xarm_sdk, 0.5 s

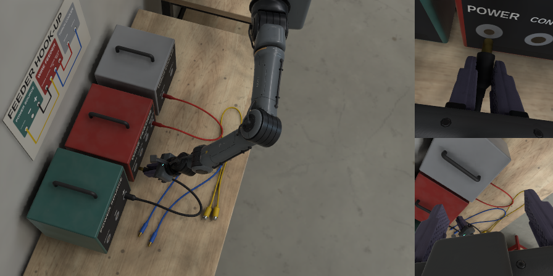R 454 60 552, 2 13 -99, -81 -57 -9, 94. L 419 577 84, 68 -12 -72, -22 -97 -5, 20. Base. Camera 205 1256 1913, 1 -41 -91, -100 -6 2
right.set_servo_cartesian([454.3, 59.6, 552.0, -174.8, 5.3, -54.3])
right.set_gripper_position(850)
left.set_servo_cartesian([419.2, 577.3, 84.3, -175.9, -43.5, -15.8])
left.set_gripper_position(183)
base.move(0.0, 0.0, 0.0)

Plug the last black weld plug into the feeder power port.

left.set_servo_cartesian([430.4, 574.8, 84.1, -176.2, -43.1, -14.2])
left.set_gripper_position(10)
